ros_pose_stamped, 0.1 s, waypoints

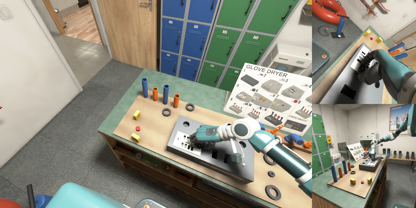R 431 -58 107, 0 -1 -100, -8 100 -1, 35, tips 14 22 124, 24 72 126, 6 72 125, -10 40 66, -22 39 59. Base. Camera 123 26 732, 56 25 -79, 40 -92 0
pose: {position: {x: 0.4307, y: -0.0583, z: 0.1066}, orientation: {x: -0.041, y: 0.999, z: -0.004, w: 0.001}}
gripper: {position: 0.0347}
thumb: {thumb_x: 0.0145, thumb_y: 0.0220, thumb_z: 0.1242}
index: {index_x: 0.0235, index_y: 0.0718, index_z: 0.1258}
middle: {middle_x: 0.0059, middle_y: 0.0715, middle_z: 0.1255}
ring: {ring_x: -0.0097, ring_y: 0.0402, ring_z: 0.0659}
little: {little_x: -0.0216, little_y: 0.0390, little_z: 0.0593}
base: {forward: 0.0000, left: 0.0000, turn_left: 0.000}

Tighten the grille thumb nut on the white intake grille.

pose: {position: {x: 0.4316, y: -0.0561, z: 0.1071}, orientation: {x: -0.390, y: 0.921, z: -0.001, w: -0.003}}
gripper: {position: 0.0340}
thumb: {thumb_x: 0.0150, thumb_y: 0.0225, thumb_z: 0.1242}
index: {index_x: 0.0235, index_y: 0.0702, index_z: 0.1258}
middle: {middle_x: 0.0059, middle_y: 0.0705, middle_z: 0.1255}
ring: {ring_x: -0.0097, ring_y: 0.0401, ring_z: 0.0654}
little: {little_x: -0.0213, little_y: 0.0391, little_z: 0.0591}
base: {forward: -0.0001, left: -0.0005, turn_left: 0.000}
